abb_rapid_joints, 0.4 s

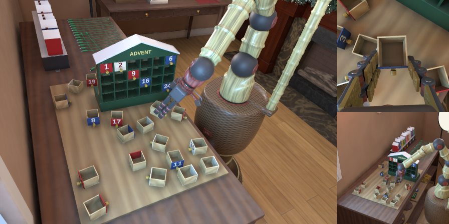R joints -5 -9 36 106 -38 48 106, 498 -81 110, 12 -45 -89, -96 -26 0, 49. Torso joints 140. Camera 1095 444 778, -58 -48 -65, -70 70 11
MoveAbsJ [-5.4,-8.5,35.7,106.3,-37.7,48.0,106.3], vmax, fine, tool0;
g_MoveTo 49.3;
Set_torso [139.6];

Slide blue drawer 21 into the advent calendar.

MoveAbsJ [1.8,3.9,35.2,92.9,-39.9,59.5,121.3], vmax, fine, tool0;
g_MoveTo 43.5;
